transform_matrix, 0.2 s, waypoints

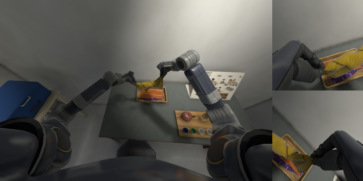R 539 -152 419, 0 0 -100, 97 25 0, 0, tips 13 40 125, 23 48 125, 5 49 126, -10 43 56, -22 42 51. L 535 36 334, 2 -50 -86, -100 0 -2, 0, tips 15 -38 125, 23 -47 125, 6 -47 126, -10 -43 56, -22 -41 51. Base. Head 3 56. Camera 103 4 871, 56 3 -83, 5 -100 0
right matrix: -0.246 0.969 0.002 0.539 0.969 0.246 0.000 -0.152 -0.001 0.002 -1.000 0.419; gripper: 0.000; thumb: 0.013 0.040 0.125; index: 0.023 0.048 0.125; middle: 0.005 0.049 0.126; ring: -0.010 0.043 0.056; little: -0.022 0.042 0.051
left matrix: -0.010 -1.000 0.017 0.535 -0.865 0.001 -0.502 0.036 0.502 -0.020 -0.865 0.334; gripper: 0.000; thumb: 0.015 -0.038 0.125; index: 0.023 -0.047 0.125; middle: 0.006 -0.047 0.126; ring: -0.010 -0.043 0.056; little: -0.022 -0.041 0.051
base: 0.000 0.000 0.000
head: 0.050 0.976

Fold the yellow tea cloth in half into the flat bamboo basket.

right matrix: -0.246 0.969 0.003 0.539 0.969 0.246 0.000 -0.152 -0.001 0.003 -1.000 0.419; thumb: 0.018 0.066 0.115; index: 0.021 0.040 0.121; middle: 0.005 0.037 0.119; ring: -0.011 0.043 0.056; little: -0.021 0.041 0.052
left matrix: 0.033 -0.999 0.038 0.534 -0.820 -0.049 -0.570 0.033 0.571 -0.012 -0.821 0.321; thumb: 0.017 -0.063 0.115; index: 0.020 -0.037 0.120; middle: 0.005 -0.036 0.119; little: -0.021 -0.041 0.051
